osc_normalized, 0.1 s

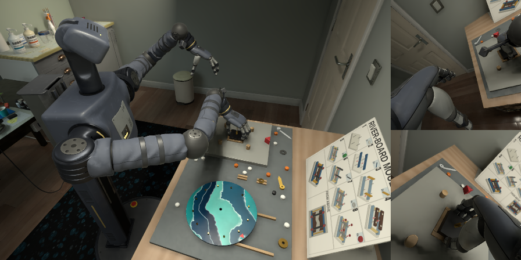R 569 173 52, 0 0 -100, 97 -25 0, 53, tips 15 13 125, 21 81 126, 4 81 125, -13 80 121, -28 78 109. L 419 391 256, 0 0 -100, -100 0 0, 96, tips 15 12 123, 21 -106 124, 4 -106 125, -13 -107 122, -28 -104 102. Base. Camera 435 -627 742, -6 77 -64, 100 3 -5

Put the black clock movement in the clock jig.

[0.000, 0.000, 0.000, 0.000, 0.000, 0.000, -0.10, 0.000, -0.023, 0.000, 0.000, 0.016, 0.000, 0.000, 0.013, 0.000, 0.000, 0.009, 0.000, 0.000, 0.007, 0.000, 0.000, 0.000, 0.000, 0.000, 0.000, 0.000, -1.00, 0.000, 0.000, 0.000, 0.000, 0.000, 0.000, 0.000, 0.000, 0.000, 0.000, 0.000, 0.000, 0.000, 0.000, 0.000, 0.000, 0.000, 0.000]
